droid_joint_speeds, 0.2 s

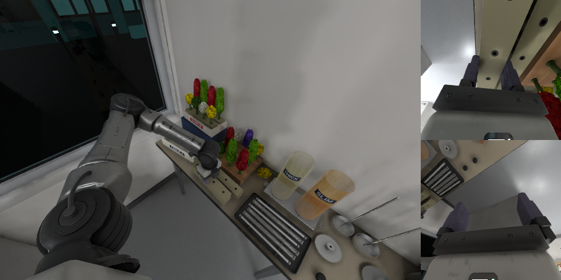R joints 114 38 -98 91 -71 97 -128, 550 -204 401, 0 0 -100, 0 -100 0, 94. L joints 89 84 -117 125 73 -68 150, 343 416 84, 0 0 -100, 96 27 0, 43. Torso joints 325. Base. Head 66 45. Camera 193 74 697, 29 64 -71, 91 -41 0

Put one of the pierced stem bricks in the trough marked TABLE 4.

[0.00, 0.00, 0.00, 0.01, 0.00, 0.00, 0.00, 0.00, 0.11, 0.22, 0.14, 0.09, 0.14, -0.21, -0.16, 0.64, 0.000, 0.000, 0.000, 0.00, 0.00, 0.00]
